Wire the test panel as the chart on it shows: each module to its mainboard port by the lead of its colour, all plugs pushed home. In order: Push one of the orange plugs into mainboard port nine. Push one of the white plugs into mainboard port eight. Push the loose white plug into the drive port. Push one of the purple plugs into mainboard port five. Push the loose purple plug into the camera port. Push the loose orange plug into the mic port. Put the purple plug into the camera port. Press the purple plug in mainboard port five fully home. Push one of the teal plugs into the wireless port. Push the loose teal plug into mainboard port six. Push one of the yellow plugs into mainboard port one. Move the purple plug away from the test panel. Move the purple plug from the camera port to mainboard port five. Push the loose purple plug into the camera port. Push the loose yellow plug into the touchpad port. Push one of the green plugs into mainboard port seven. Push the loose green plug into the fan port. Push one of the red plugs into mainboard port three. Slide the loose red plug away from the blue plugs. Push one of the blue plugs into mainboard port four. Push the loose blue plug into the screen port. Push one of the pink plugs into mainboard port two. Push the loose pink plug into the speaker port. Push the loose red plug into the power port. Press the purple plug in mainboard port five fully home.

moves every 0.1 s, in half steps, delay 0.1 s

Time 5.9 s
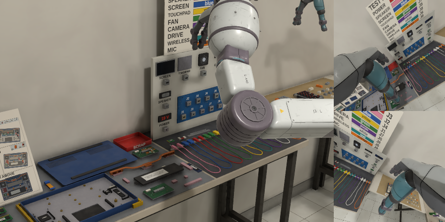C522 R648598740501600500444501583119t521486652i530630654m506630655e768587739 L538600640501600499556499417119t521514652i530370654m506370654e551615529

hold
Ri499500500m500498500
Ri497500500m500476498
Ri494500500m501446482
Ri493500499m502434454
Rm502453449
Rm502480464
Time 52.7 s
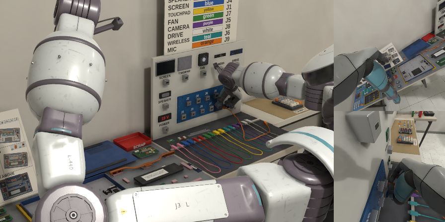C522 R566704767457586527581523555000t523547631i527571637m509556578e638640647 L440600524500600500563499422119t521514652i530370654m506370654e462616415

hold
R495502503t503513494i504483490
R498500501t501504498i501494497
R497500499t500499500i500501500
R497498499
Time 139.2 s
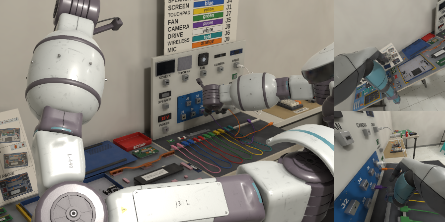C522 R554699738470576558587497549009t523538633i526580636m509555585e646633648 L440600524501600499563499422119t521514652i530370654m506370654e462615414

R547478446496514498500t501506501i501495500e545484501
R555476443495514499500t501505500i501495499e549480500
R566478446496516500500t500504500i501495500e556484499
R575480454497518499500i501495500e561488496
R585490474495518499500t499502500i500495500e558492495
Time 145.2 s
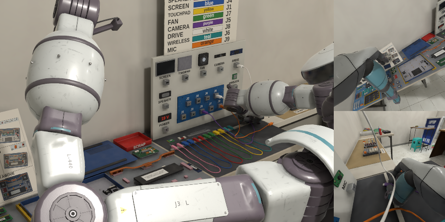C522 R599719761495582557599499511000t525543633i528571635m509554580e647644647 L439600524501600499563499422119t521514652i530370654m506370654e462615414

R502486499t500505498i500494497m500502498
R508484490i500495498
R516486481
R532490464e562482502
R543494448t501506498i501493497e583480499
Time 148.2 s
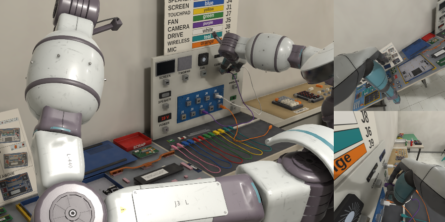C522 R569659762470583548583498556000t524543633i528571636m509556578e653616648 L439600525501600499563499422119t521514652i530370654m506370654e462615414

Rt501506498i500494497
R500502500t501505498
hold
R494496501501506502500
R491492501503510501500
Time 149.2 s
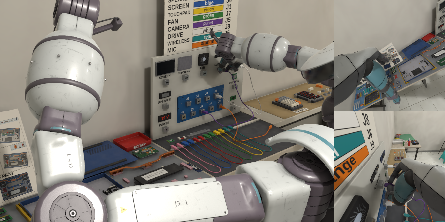C522 R567658763471581551585498552000t524543633i527571636m509556578e649616648 L439600525501600499563499422119t521514652i530370654m506370654e462615414

R499502503t501506498i501494497
R499504503
R502504503t501507497i501493496
R502504503t502508497i502492496
R502504503t501507497i501493496
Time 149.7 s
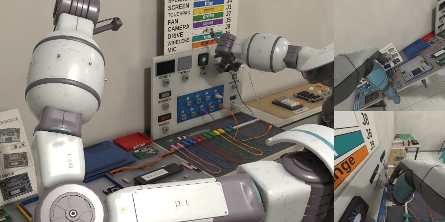C522 R568658763471581551585498552000t524543633i527571636m509556578e649617648 L439600524501600499563499422119t521514652i530370654m506370654e462615414

R501504502t502508497i502492496
R502504503t502509496i502491495
R502506503t502510495i502490494
R502506503t502512495i502488494
R502506503t502513495i502487493
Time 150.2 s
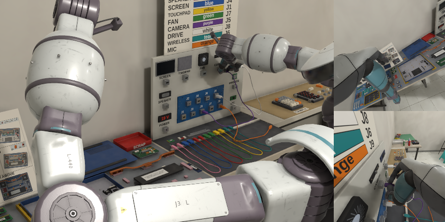C522 R568659763471581551585498552000t524543633i527571636m509556578e649617648 L439600524501600499563499422119t521514652i530370654m506370654e462615414

hold
R500502504t502513494
R499500503
R497500502
R494500501
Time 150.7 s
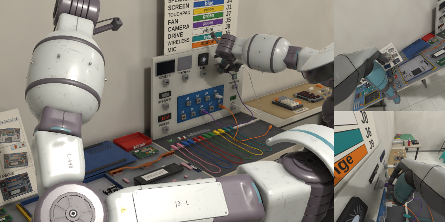C522 R568659763471581551585498552000t524543633i527571636m509556578e649617648 L439600524501600499563499422119t521514652i530370654m506370654e462615414

R493500504
R492500507
hold
R496502505
hold
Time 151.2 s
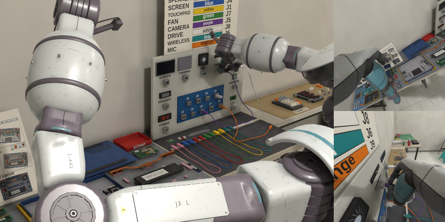C522 R568659764471581551585498552000t522544633i527571636m509556578e648617648 L440600524501600499563499422119t521514652i530370654m506370654e462615414

hold
hold
hold
hold
R497502502
R496500500
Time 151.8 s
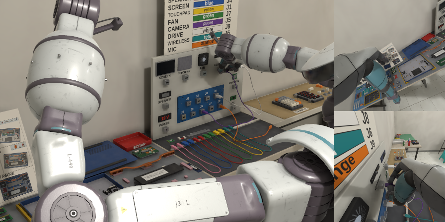C522 R568659764471581551585498552000t522544633i527571636m509556578e648617648 L440600524501600499563499422119t521514652i530370654m506370654e462615414

R496498500
hold
R496498500
hold
R497500502
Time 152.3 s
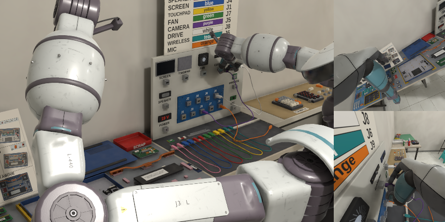C522 R568658764471581551586498552000t523544633i527571636m509556578e648617648 L440600524501600499563499422119t521514652i530370654m506370654e462615414

R498502504
hold
R499504503t505512495
R499506503
R500506504
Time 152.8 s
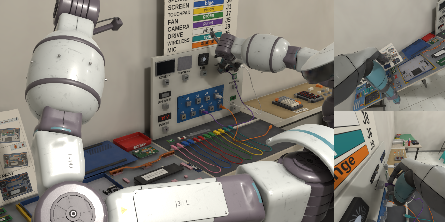C522 R568659764471581551585498552000t523543633i527571636m509556578e648618648 L439600524501600499563499423119t521514652i530370654m506370654e462615414

hold
R500504504
R500506504
hold
R499502505
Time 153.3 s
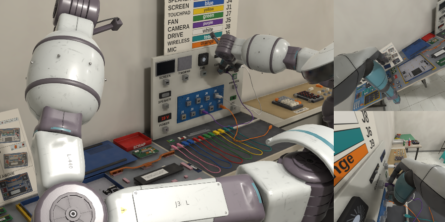C522 R568659764471581551585498552000t523543633i527571636m509556578e648618648 L439600524501600499563499423119t521514652i530370654m506370654e462615414

R498500504
R498498504
R496498505
hold
R495498503
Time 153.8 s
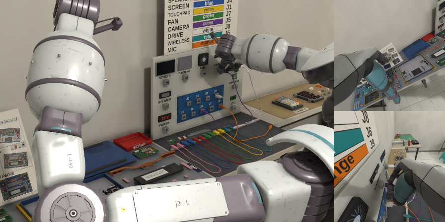C522 R568659764471581551585497552000t523543633i527571636m509556578e648618648 L440600524501600499563499422119t521514652i530370654m506370654e462615414

R494498506
hold
R494500506
hold
hold
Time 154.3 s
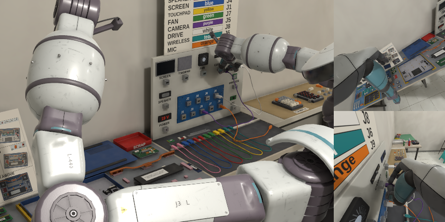C522 R567659764471581551585497552000t523543633i527571636m509556578e647618648 L440600524501600499563499422119t521514652i530370654m506370654e462615414

hold
hold
hold
hold
R496502505499498503500t505515493i502486491m500500501
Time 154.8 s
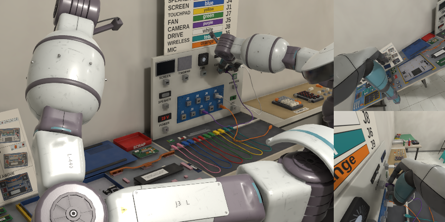C522 R567659764471581551585498552000t523543633i527571636m509556578e647618648 L440600524501600499563499422119t521514652i530370654m506370654e462615414

R498502504499494505500t506519490i504482488e510492501
R497502507498492504500t506520490 Le499500503
R497500507499490503500
R495506508500492507500
R492500507499498514500
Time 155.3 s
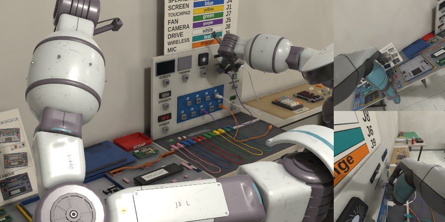C522 R567659765465580548582502557000t523543633i527571636m509556579e652618648 L439600524501600500563499422119t521514652i530370654m506370654e462615414

R491502505500510512500
R489500505500516504500
R488498507499508494500e466490497
R490496511499496487500e469484500
R492496510498494489500
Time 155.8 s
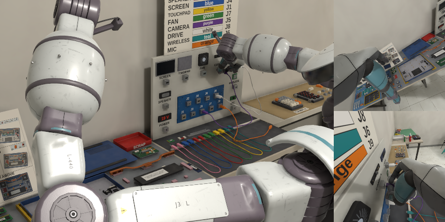C522 R566659765467580550585502553000t523543633i527571636m509556579e648618648 L439600524501600499563499422119t521514652i530370654m506370654e462615414

hold
hold
hold
hold
hold
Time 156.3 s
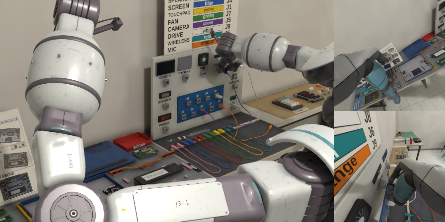C522 R566659765468581549584501554000t523543633i527571636m509556579e647617648 L440600524501600499563499422119t521514652i530370654m506370654e462615414

hold
R494500506499500498500t507519491i504483490m500500499
R493498504498500497500t507517491i503484490
R493496504495500496500t507516492i503485491
R494496506495500496500
R494496506495500496500t506515493
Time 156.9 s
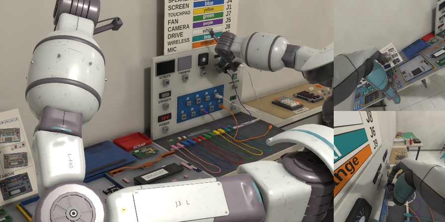C522 R566658765470582548584500554000t523544633i531570636m509556578e645616648 L440600524501600499563499422119t521514652i530370654m506370654e462615414

R495498503493500497500t505515493i502486492
R498498504495498499500i503487492
R496500505497498502500t505514493
R496500505502502499500
R493500504506504494500t504514493
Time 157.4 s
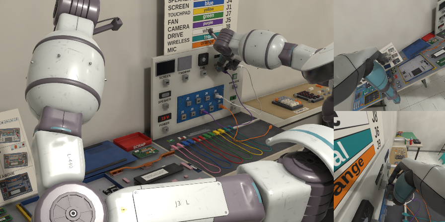C522 R566658765471585544584501554000t525543634i528570636m509556578e642616648 L440600524501600499563499422119t521514652i530370654m506370654e462615414

R491502505502502496500
R494502506498498501500
R496502505498498504500
hold
hold
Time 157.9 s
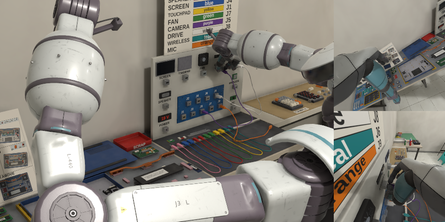C522 R565658766472585545584499554000t525543633i528571636m509556578e641616648 L440600524501600499563499422119t521514652i530370654m506370654e462615414

hold
hold
R498502501t504513494
R502502499t504512494i501489493
R503502498t503511495i500490494
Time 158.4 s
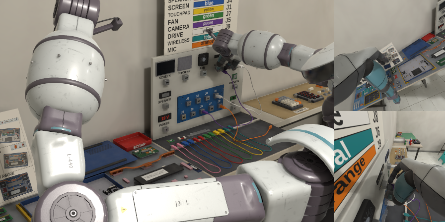C522 R565658766472585545584500554000t526543634i528570636m509556578e642616648 L439600524501600499563499423119t521514652i530370654m506370654e462615414

R506502494t502509496i500492495
R510502489t500506497i500495497
R514504484t499505498i501496498
R522504478499502498500
R528504469
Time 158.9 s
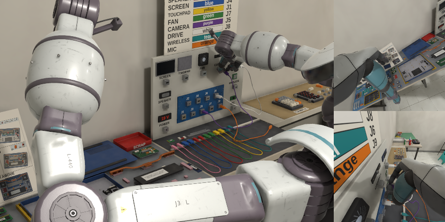C522 R568659763472585545584499554000t526543634i527570636m509556578e646616648 L439600525501600499563499422119t521514652i530370654m506370654e462615414

R535506462497502499500t500505497m500500501e557492501
R542512458497502499500t500506497
R549516454497502499500t501507496i501494497
R554522451495504499500t501508496
R559532450495504499500i501493496e570506492
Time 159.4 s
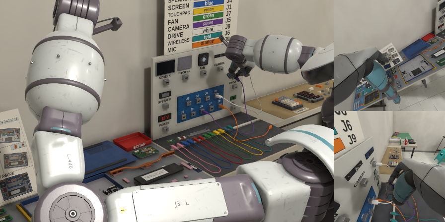C522 R581663750474586545586499551000t526543634i527571636m509556579e666617648 L439600524501600499563499422119t521514652i530370654m506370654e462615414

R561542454496504498500t500509495i501492495e571510490
R560550456496504498500e564516489
R561558461495504499500e557516489
R557566467495506499500i502492496
R552578473
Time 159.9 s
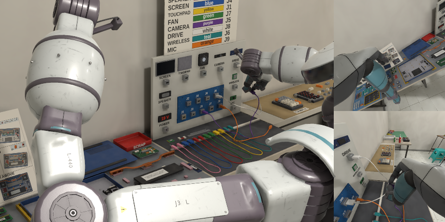C522 R596675740477587544588499548000t525543634i527571636m509556579e681620645 L439600524501600499563499422119t521514652i530370654m506370654e462614414

R542580484496504498500t501507497i501494497m500500499
R535580493496504498500t500504498i500496498e512522497
R523580500495504499500m500499500
R513576506496504498500m500500501
R503570512496504498500
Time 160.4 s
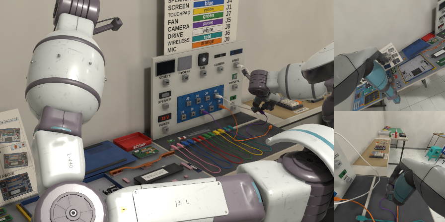C522 R606699737481589542590499544000t525543634i527571636m509555579e687629644 L439600524501600499563499422119t521514652i530370654m506370654e462614414

R496562516497504499500e472522508
R491550520t501505498e466514509
R489538516499502498500t501506497i501495497
R492518510t501507497i501494497
R498508501t500506497i501495497m500500499
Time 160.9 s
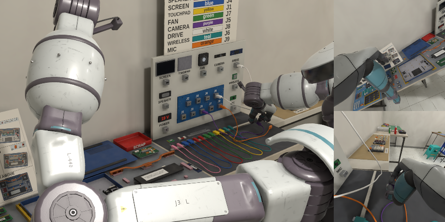C522 R604711741483590540591499542000t525543634i527571636m509556579e680633645 L439600525501600499563499423119t521514652i530370654m506370654e462614414

Rt500504498i501496498
R500500500
R498502504m500500501
R488506519498500497500
R475512536498502492500
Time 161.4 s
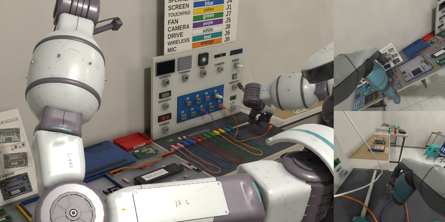C522 R604712742483590540591498542000t525543633i527571636m509556579e679633645 L440600524501600499563499422119t521514652i530370654m506370654e462614414

R464516552497502490500t500505498
R456518559495502489500e397514511
R459514555495502489500t501506497i501495497e395512505
R466510544498500489500t500507497i501493496m500500499e409514501
R482508525i501492496
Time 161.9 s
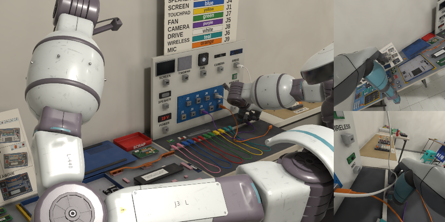C522 R594716756492593536591492541000t525543633i527571636m509556580e656637648 L439600525501600499563499422119t521514652i530370654m506370654e462615414

R495512508502500499500t500508497
Rt500505497i501496497m500499503
R500502500t500499499i500502499m500498509
Rt500495500i499507499m500499509
Ri499508500m500500508
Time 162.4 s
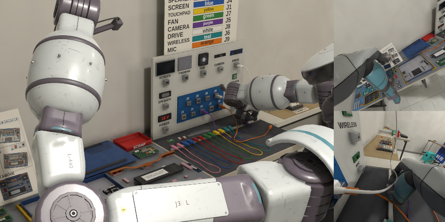C522 R593718758493593536591491541001t524542633i527573635m509554586e649639648 L440600525501600499563499422119t521514652i530370654m506370654e462615414

Ri499505500m500500507
R500500500
hold
hold
R500498500
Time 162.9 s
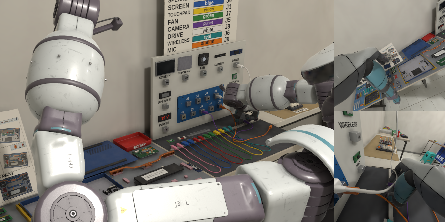C522 R593718758493593537591491541007t524538634i526578635m509554593e649639648 L439600524501600499563499422119t521514652i530370654m506370654e462615414

R502494496501500502500
R511492475511502510500
R520492455518504517500
R519494465513502513500
hold
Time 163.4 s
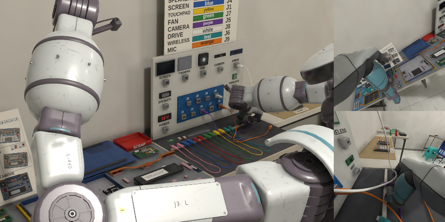C522 R595716752487589544592494539007t524538634i526578635m509554593e660638648 L439600525501600499563499422119t521514652i530370654m506370654e462615414

hold
hold
hold
hold
R504498500
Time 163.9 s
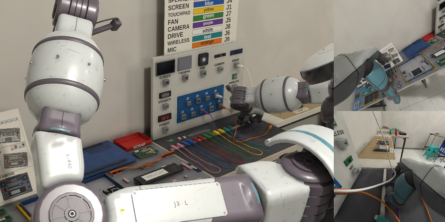C522 R595716752486588545592495539007t524538634i526578635m509554593e663638648 L439600525501600499563499422119t521514652i530370654m506370654e462615414

R503498498
hold
hold
hold
hold
R501502509506494506500t500497500i500502500
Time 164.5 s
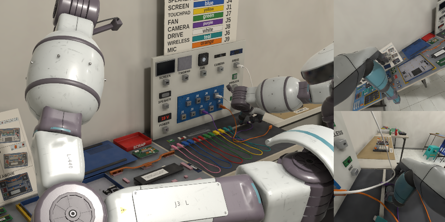C522 R596716751486588545592495539007t524538634i526578635m509554593e663638647 L439600525501600499563499422119t521514652i530370654m506370654e462615414

R499504517511488510500t500496500i500503500
R501504518512486512500e529498498
R499504517512486512500
R500512512509492506500
R498520504
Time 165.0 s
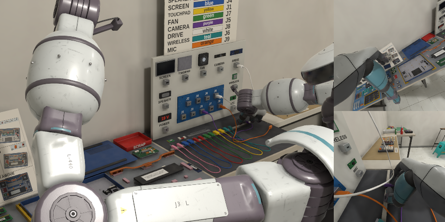C522 R595716756475583550588499547013t524535634i526581635m509554593e669638647 L440600525501600499563499422119t521514652i530370654m506370654e462615414

R495516499
R492506495
R491502494
R491502494
R492504495
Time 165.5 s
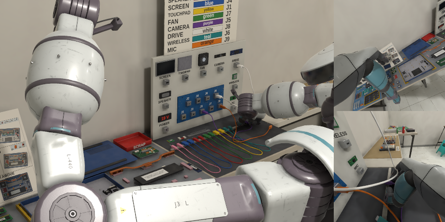C522 R594719755473582551588499548012t524535633i526581635m509554593e669640647 L439600524501600499563499422119t521514652i530370654m506370654e462615414

R493504497
hold
hold
Rt500501500i500498500
Rt500504500i500495500
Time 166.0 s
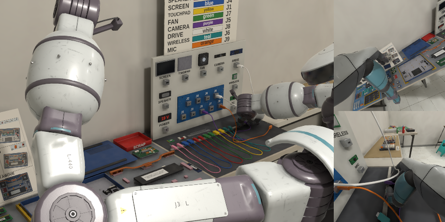C522 R593720754473582551588499548012t524536633i526581635m509554593e668640647 L440600524501600499563499422119t521514652i530370654m506370654e462615414

hold
R501504502500500500500i501495500
Ri501495500
R501502502t500501501i501495500
Rt500502501i499500500
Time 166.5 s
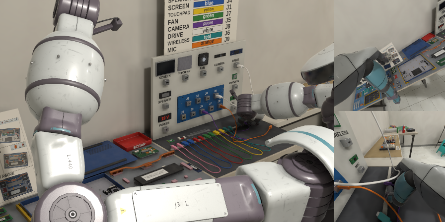C522 R593720754473582551588499548004t524540633i527574635m509554593e668640647 L439600524501600499563499422119t521514652i530370654m506370654e462615414

Rt500501500i500498499m500500499
Rt500506498i501493497m500500497
Rt501509496i502489495m500499496
Rt501510496i502489495m500499496
R500502500m500500496
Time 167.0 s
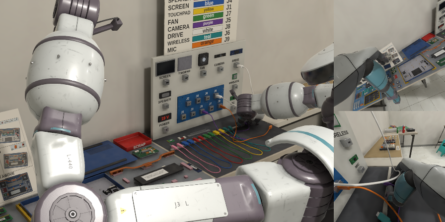C522 R593720754473582551588499548001t524541633i527571635m509553590e668640647 L439600524501600499563499422119t521514652i530370654m506370654e462615414

Rm500500496
Rt501510496m500500496
Rm500500496
hold
Rm500500496
